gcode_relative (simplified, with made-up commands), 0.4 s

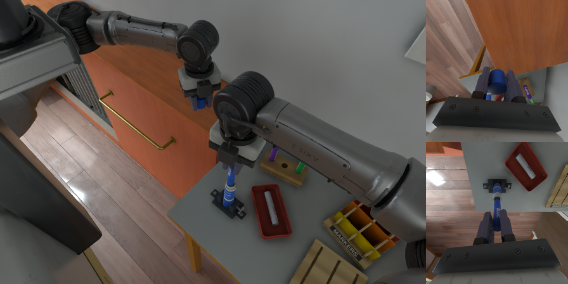R 390 -33 207, 0 0 -100, 26 -97 0, 15. L 485 176 176, 1 0 -100, 91 -42 1, 29. Base. Camera 148 -204 650, 44 43 -79, 72 -70 2

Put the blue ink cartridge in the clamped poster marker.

T1 G91 G1 X0.3 Y0.3 Z-9.5 A0.0 B0.0 C0.0 S5.3
T2 G91 G1 X0.0 Y0.0 Z0.0 A0.0 B0.0 C0.0 S21.0
